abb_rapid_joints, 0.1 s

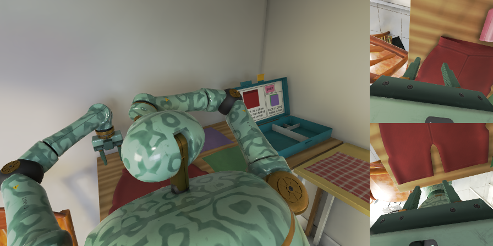R joints 146 11 -83 104 -94 115 -124, 416 15 177, 0 0 -100, 4 -100 0, 55. L joints 129 27 -86 79 145 -127 100, 643 154 119, 4 0 -100, 4 -100 0, 54. Torso joints 86. Base. Camera -76 77 544, 86 -31 -40, -37 -93 -8
T_ROB_R: MoveAbsJ [146.5,10.8,-83.2,104.5,-93.8,114.7,-123.7], vmax, fine, tool0;
T_ROB_R: g_MoveTo 55.0;
T_ROB_L: MoveAbsJ [129.0,27.4,-86.5,78.9,144.6,-127.0,100.1], vmax, fine, tool0;
T_ROB_L: g_MoveTo 54.0;
Set_torso [86.5];
Set_base [0.0,0.0,0.0];

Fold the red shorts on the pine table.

T_ROB_R: MoveAbsJ [144.5,4.3,-83.9,101.1,-94.8,111.9,-120.7], vmax, fine, tool0;
T_ROB_R: g_MoveTo 49.0;
T_ROB_L: MoveAbsJ [127.4,25.5,-85.8,77.3,140.9,-125.2,99.3], vmax, fine, tool0;
T_ROB_L: g_MoveTo 48.0;
Set_base [-0.1,0.1,0.0];
